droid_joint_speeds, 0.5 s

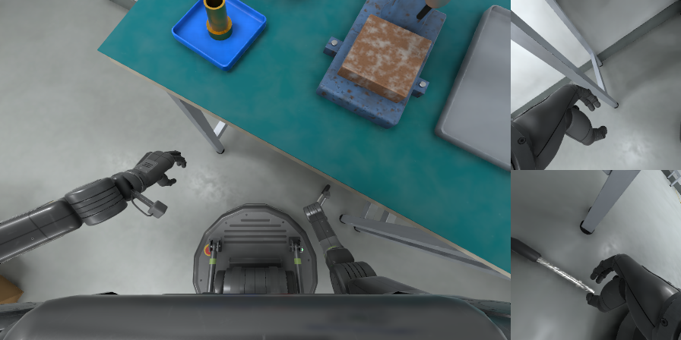R joints 13 5 -6 51 -20 -55 149, 206 -310 56, 13 13 -98, -59 -79 -18, 27, tips 15 26 124, 23 68 125, 6 68 126, -10 40 66, -21 39 59. L joints 8 78 -26 143 15 -49 54, 370 246 469, -4 -1 -100, -94 35 4, 40, tips 15 -19 124, 23 -74 125, 6 -74 125, -10 -40 66, -21 -39 60. Torso joints 19. Base. Head 0 52. Camera 291 1 998, 16 0 -99, 0 -100 0

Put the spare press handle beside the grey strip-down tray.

[0.25, -0.03, -0.02, -0.56, -0.10, 0.28, 0.15, 0.72, 0.000, 0.000, 0.000, 0.000, 0.000, 0.000, 0.000, 0.000, 0.000, 0.000, 0.000, 0.000, 0.000, 0.000, 0.000, 0.00, 0.00, 0.00, 0.00, 0.00, 0.00, 0.00, 0.58, 0.000, 0.000, 0.000, 0.000, 0.000, 0.000, 0.000, 0.000, 0.000, 0.000, 0.000, 0.000, 0.000, 0.000, 0.000, 0.000, 0.000, 0.000, 0.000, 0.00, 0.00]
